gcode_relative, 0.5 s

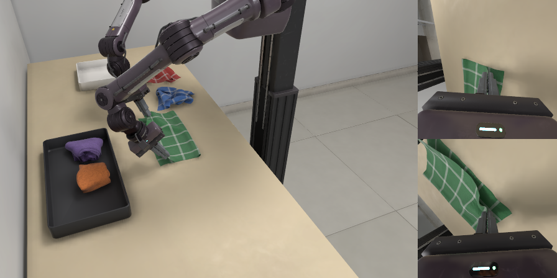R 407 -93 40, -34 34 -87, 62 -62 -49, 2. L 410 176 38, -58 1 -81, 81 -1 -58, 2. Base. Camera 619 1109 803, -29 -75 -60, -93 37 0

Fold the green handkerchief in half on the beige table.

T1 G91 G1 X4.3 Y-0.1 Z-19.4 A1.9 B2.2 C-0.8 S3.0
T2 G91 G1 X6.9 Y0.3 Z-17.4 A-0.1 B1.2 C0.1 S2.9
